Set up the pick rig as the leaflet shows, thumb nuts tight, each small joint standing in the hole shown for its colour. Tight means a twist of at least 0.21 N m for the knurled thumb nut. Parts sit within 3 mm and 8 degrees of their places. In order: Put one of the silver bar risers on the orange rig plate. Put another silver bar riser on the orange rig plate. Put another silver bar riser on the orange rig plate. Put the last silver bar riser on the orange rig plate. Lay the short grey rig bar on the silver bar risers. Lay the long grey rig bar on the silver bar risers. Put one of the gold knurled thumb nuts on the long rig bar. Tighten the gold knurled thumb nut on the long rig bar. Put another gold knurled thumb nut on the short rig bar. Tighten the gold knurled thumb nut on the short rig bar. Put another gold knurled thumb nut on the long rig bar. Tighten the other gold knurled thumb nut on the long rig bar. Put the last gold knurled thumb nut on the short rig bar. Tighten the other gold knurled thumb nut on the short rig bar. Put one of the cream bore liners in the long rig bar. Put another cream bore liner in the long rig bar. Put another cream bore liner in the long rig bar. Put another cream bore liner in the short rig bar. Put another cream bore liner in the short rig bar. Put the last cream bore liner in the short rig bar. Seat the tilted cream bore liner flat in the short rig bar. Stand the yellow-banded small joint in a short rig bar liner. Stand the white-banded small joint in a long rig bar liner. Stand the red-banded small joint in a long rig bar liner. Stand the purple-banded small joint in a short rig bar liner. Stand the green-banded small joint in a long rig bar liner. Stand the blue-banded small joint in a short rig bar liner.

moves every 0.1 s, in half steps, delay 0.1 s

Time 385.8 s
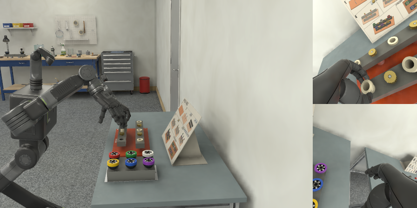C515 R454598532500600500591500459096t515488623i521606624m504606625r487607622l472604602e372585502 L443654702500600500402500482027t514474624i523432625m505433625r490457556l478458551e370591760

L498508500
L498508500
L498508500
L498508500t500491498i500505499m500504498
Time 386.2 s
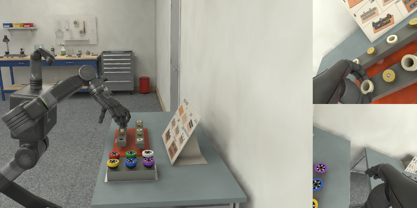C515 R453598532500600500591500459096t515488623i521606624m504606625r487607622l472604602e372585502 L443656702500600500402500482027t514474624i523432625m505433625r490457556l478458551e371591760

L498506500t500499500i500501500m500501500
Lt500501500i500499500m500499500
Lt500501500i500498500m500498500
Lt500501500i500497500m500497500
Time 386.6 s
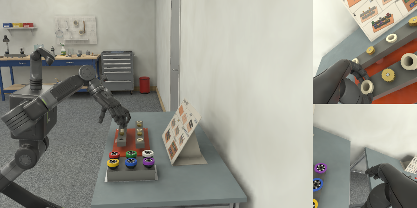C515 R453598532500600500591500459096t515488623i521606624m504606625r487607622l472604602e372585502 L443657702500600500402500482030t514476624i524431625m505432625r490457556l478458551e371592760

Lt500502500i500497500m500497500
Lt501506500i500493500m500492500r500501502l500501501
Lt501505500i500492500m501492500r500501504l501502505
Lm501492500r500503505l500501503
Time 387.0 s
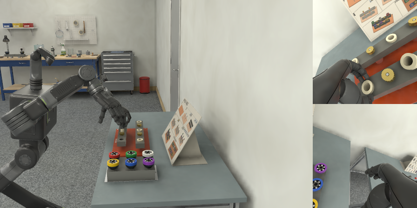C515 R453598532500600500591500459096t515488623i521606624m504606625r487607622l472604602e372585502 L443657702500600500402500482038t514480624i524426625m505427625r490458557l478458552e371592760

Li500499500r500502506l501502505
L500496502i500502500r500500504l500500503
L498486502m500502500r500499504
L499470504500498500500t500504500i500497500m500499500r500500502l500500502
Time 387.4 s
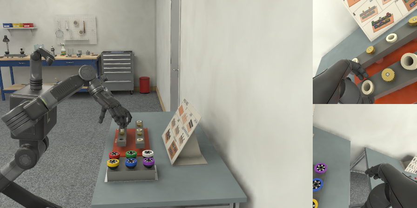C515 R454599532500600500591500459096t515488623i521606624m504606625r487607622l472604602e372585502 L443657702500600500402500482044t515482624i524424625m506421625r490459563l478460557e371592760

L496452509500492502500r500500502
L493452528500482500500i500497500r500501501
L485474560500472500500l500500501
L480498584500464500500e453508522
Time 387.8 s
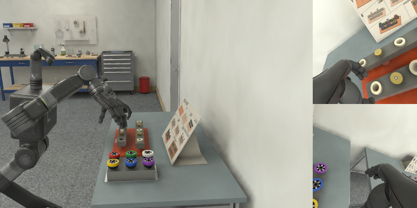C515 R454599532500600500591500459096t515488623i521606624m504606625r487607622l472604602e372585502 L442649706500600500403500474050t515485624i524421625m506420625r490460566l478460559e369590760

L478510596500460500500l501501501e453512520
L478516594502462500500
L478518594502462500500
L478518592500462500500
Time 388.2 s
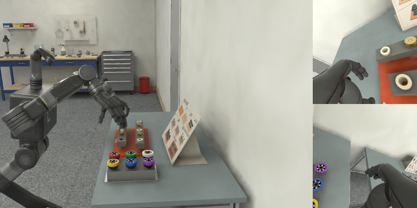C515 R453598532500600500591500459096t515488623i521606624m504606625r487607622l472604602e372585502 L438651725500600500414500449050t515486624i524421625m506420625r490460566l479461560e359593765

L478518594500460502500
L480518594500462502500
L480516594502462500500
L480514585502464500500
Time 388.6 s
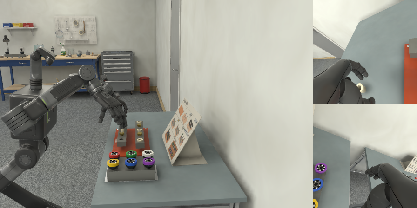C515 R453598532500600500591500459096t515488623i521606624m504606625r487607622l472604602e372585502 L433655747499600500434500425050t515486624i524421625m506420625r490460566l479461560e348598768

L482512573500468500500
L487510556500478500500
L491506538502484500500
L496502521502492500500
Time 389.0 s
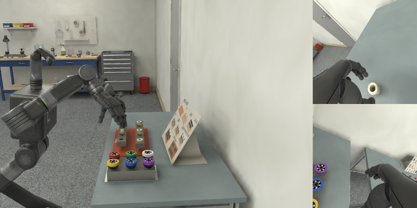C515 R453598532500600500591500459096t515488623i521606624m504606625r487607622l472604602e372585502 L430658760500600500449500414050t515486624i524421625m506420625r490460566l479461560e344600769

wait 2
L500498498500500500500
hold
L500500498
L500506498
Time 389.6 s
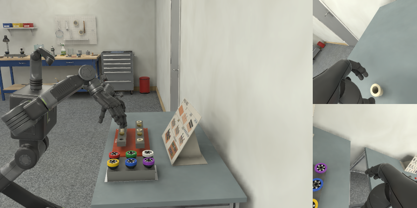C515 R453598532500600500591500459096t515488623i521606624m504606625r487607622l472604602e372585502 L430658760500600500450500414050t515486624i524421625m506420625r490460566l479461560e345600769

L500516498e504496501
L500528498e508498498
L500536498e508500498
L498542498e510506498
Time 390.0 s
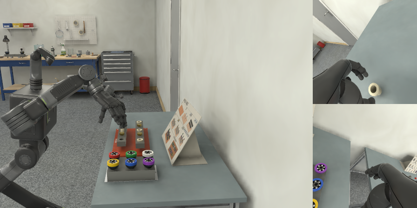C515 R453598532500600500591500459096t515488623i521606624m504606625r487607622l472604602e372585502 L430662760500600500450500414050t515486624i524421625m506420625r490460566l479461560e346600768

L498536498t500495500i500505500m500505500e506500501
L498526500t500489500i500510500m500510500e504502499
L500510500t500488500i500512500m500512500
L500504500t500489500i500512500m500512500
